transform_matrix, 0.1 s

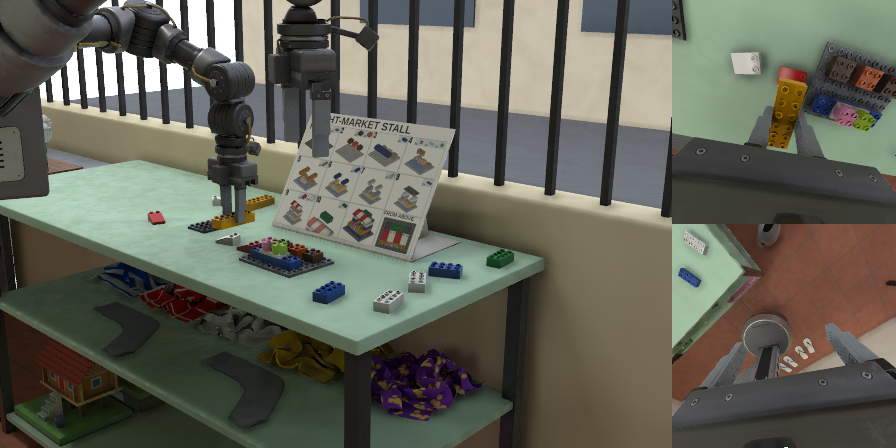R 459 -292 363, 0 0 -100, 0 -100 0, 110. L 511 354 88, -1 0 -100, 46 -89 0, 31. Base. Camera 111 -1333 560, 34 90 -27, 94 -35 0
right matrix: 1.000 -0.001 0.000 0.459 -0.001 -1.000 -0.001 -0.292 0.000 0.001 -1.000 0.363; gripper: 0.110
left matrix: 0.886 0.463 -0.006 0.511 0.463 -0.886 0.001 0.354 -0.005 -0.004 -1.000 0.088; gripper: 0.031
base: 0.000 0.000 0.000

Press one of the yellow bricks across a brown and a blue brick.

right matrix: 1.000 -0.001 -0.001 0.459 -0.001 -1.000 -0.001 -0.292 -0.001 0.001 -1.000 0.363
left matrix: 0.904 0.428 0.002 0.554 0.428 -0.904 -0.002 0.325 0.001 0.003 -1.000 0.095; gripper: 0.000
